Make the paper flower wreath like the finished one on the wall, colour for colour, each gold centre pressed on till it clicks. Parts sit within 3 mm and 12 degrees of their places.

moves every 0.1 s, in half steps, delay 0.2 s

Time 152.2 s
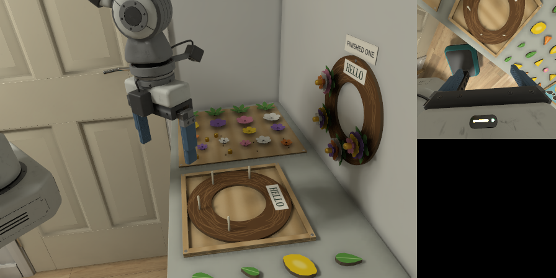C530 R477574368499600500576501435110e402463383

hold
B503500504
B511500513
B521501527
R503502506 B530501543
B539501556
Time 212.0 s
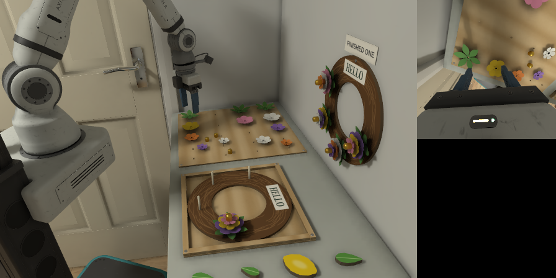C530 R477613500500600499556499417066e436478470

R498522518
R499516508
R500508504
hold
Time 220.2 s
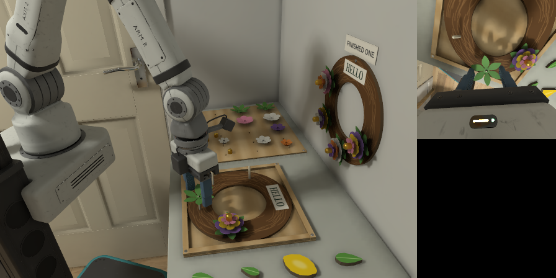C530 R487618385500600500558500419056e446479404

R500518500
hold
hold
hold
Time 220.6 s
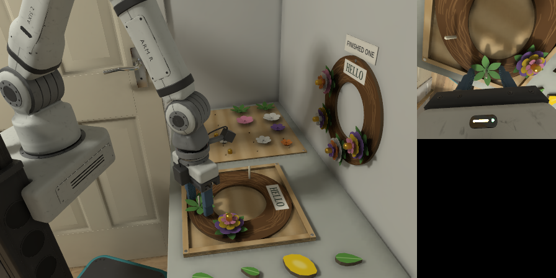C530 R487623385500600500558500418056e449481403

R500500500500500500510
R500500500500500500508
hold
hold
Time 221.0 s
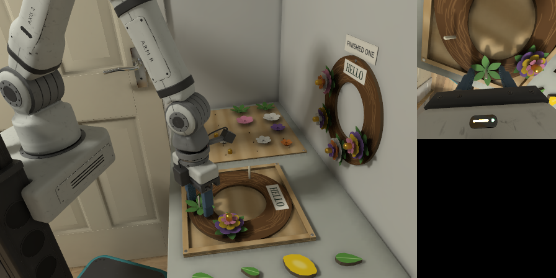C530 R487623385500600500558500418064e449481403

hold
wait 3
R500478500
R501454504
R511442524
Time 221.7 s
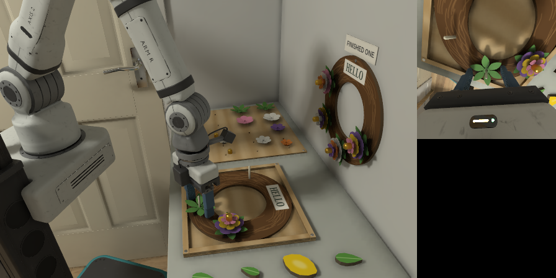C530 R487623385500600500558500418064e448480404

R524446547
R540464569500504500500
R548486587500510500500
R553498593500512500500
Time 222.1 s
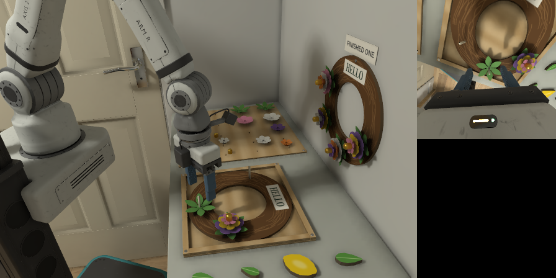C530 R491612391500600500558500418064e443475412

R555500596502512500500
R553500595502512500500
R551500595502512500500
R553500595500512500500
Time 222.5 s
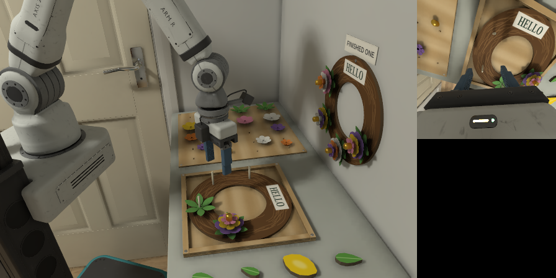C530 R502611411500600500550500414064e449477422

R553500595500512498500
R551500595502510498500
R551500595502510500500
R553500593502512500500
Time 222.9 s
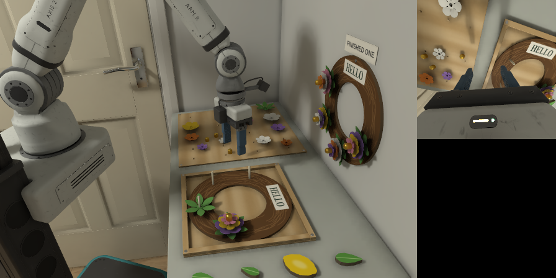C530 R513611431500600499542499409064e454481432

R553500595500512500500
R553500595500512498500
R551500595502512498500
R551500593502512500500
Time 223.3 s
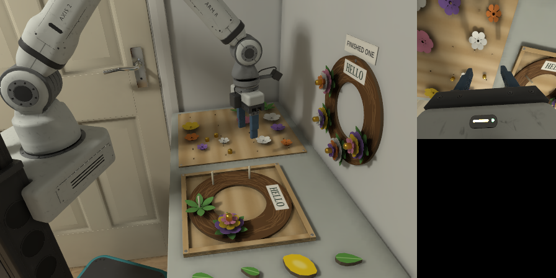C530 R524611451500600499535499406064e460487443

R553500593500512500500
R553500593500510500500
R551504593502510498500
R549516589502512498500
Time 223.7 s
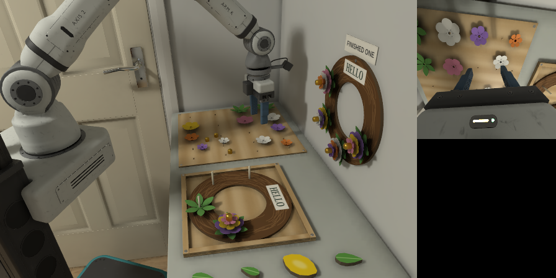C530 R535611471500600499526499403064e466496453

R544528582500512500500
R533532561500508500500
R520530535
R508522515502504498500
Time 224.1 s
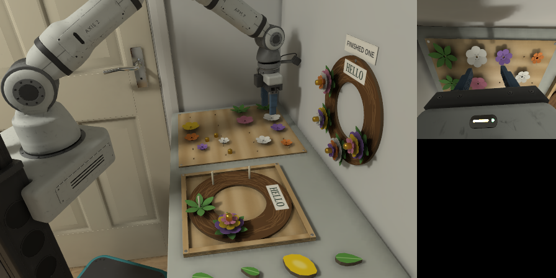C530 R545615489499600499518499402064e472509462

R503514506
R502508502
hold
hold
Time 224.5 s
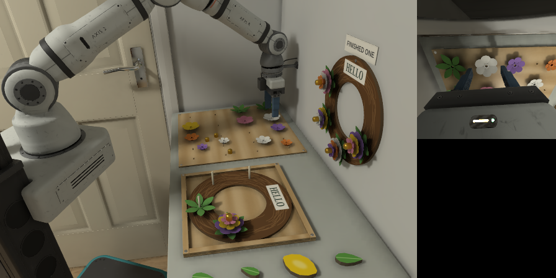C530 R547619493500600500516500401064e473512464

R500498500
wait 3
R500510500
R502520500
R502520500
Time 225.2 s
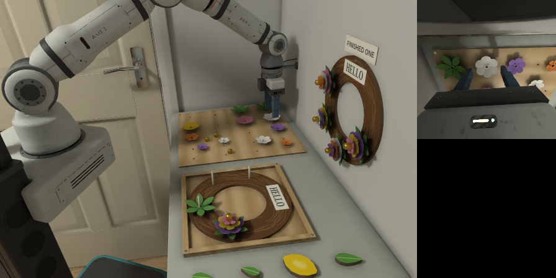C530 R547620493500600500516500401064e473513464

R500512498500498500497
R498508498500498500496
R498508500
R500506500500500500497
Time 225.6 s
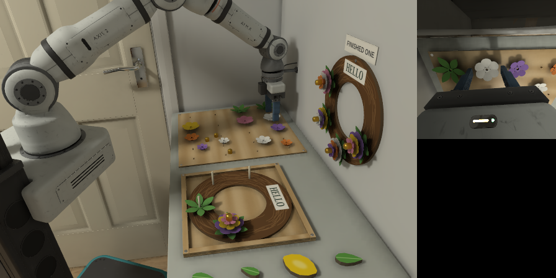C530 R548623493500600500517500401060e474514464

hold
R500498500500500500497
hold
hold
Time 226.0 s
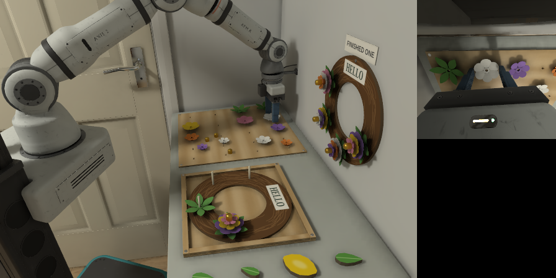C530 R547624492500600500517500401055e475515464

hold
R500500500500500500497
R500500500500500500496
R500500500500500500508
hold
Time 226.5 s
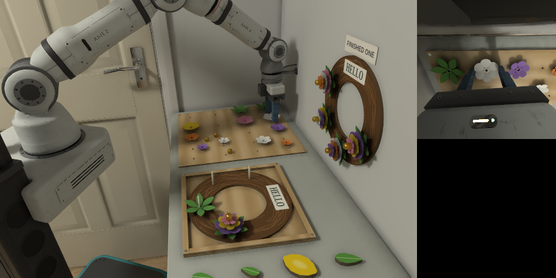C530 R547624493500600500517500401053e475515464

R500498500500500500508
hold
R500486498
R498472498
R495448489500502500500
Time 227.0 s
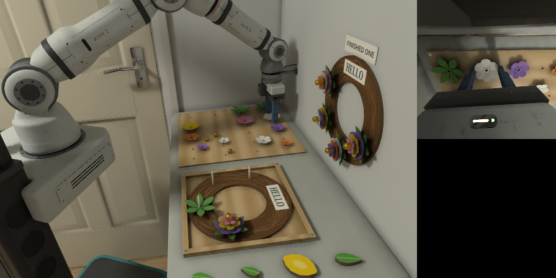C530 R548623493500600500517500401052e474514464

R489432478
R474436450
R457458422500502500500
R450480403
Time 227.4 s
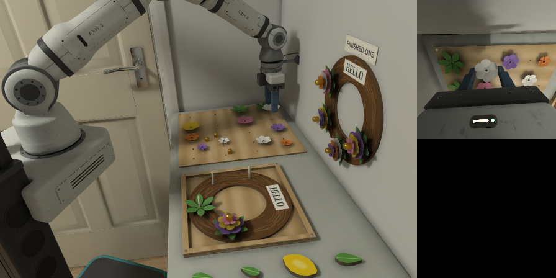C530 R545611487500600500516500401051e470504460

R448492399500502502500
R448500399
R448500399498502500500
R446500399498502500500
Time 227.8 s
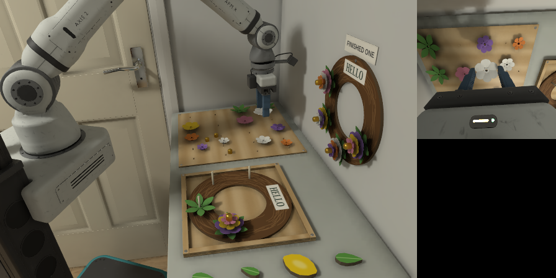C530 R534609467500600501515501401051e463491449

R446500400
R448500401500502502500
R448500399
R446500399498502500500
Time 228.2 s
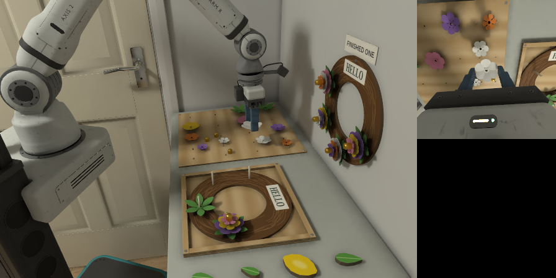C530 R522609445500600500513500401051e457483438

R446500400498502500500
R448498401
R448500399500502502500
R448500399500504502500
